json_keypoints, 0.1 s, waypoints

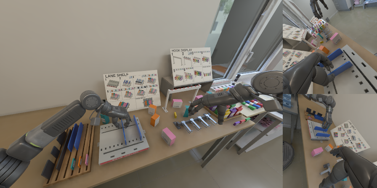R 296 -397 211, 0 0 -100, 71 71 0, 96, tips 15 -12 123, 21 106 124, 4 106 125, -13 107 122, -28 104 102. L 447 -41 101, 1 -3 -100, 0 100 -3, 16, tips 15 -32 124, 24 -62 125, 6 -62 125, -10 -41 64, -22 -40 57. Base. Head -18 31. Camera 107 -30 529, 79 -27 -56, -31 -95 2
{"right": {"points": [296.1, -396.1, 331.0, 255.2, -437.6, 211.0, 337.2, -355.5, 210.9], "thumb": [14.9, -12.1, 123.1], "index": [21.1, 105.7, 124.2], "middle": [4.0, 106.3, 125.3], "ring": [-12.5, 106.7, 121.6], "little": [-28.1, 104.4, 102.2]}, "left": {"points": [446.2, -37.6, 220.7, 446.9, -23.2, 100.3, 447.0, -58.8, 101.3], "thumb": [14.7, -31.7, 124.2], "index": [23.8, -62.3, 125.5], "middle": [6.2, -62.3, 125.5], "ring": [-9.7, -41.4, 63.9], "little": [-21.7, -39.7, 57.0]}, "base": [0.0, 0.0, 0.000], "head": [-0.315, 0.534]}

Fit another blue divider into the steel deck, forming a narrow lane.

{"right": {"points": [295.6, -395.8, 331.2, 254.6, -437.3, 211.4, 336.7, -355.4, 211.0]}, "left": {"points": [453.6, -13.8, 257.9, 454.4, 0.8, 137.5, 454.4, -35.1, 138.5], "thumb": [14.7, -30.9, 124.5], "middle": [6.2, -61.4, 125.5], "ring": [-9.7, -40.4, 64.9], "little": [-21.8, -39.8, 58.8]}, "base": [-0.3, 0.0, 0.000]}
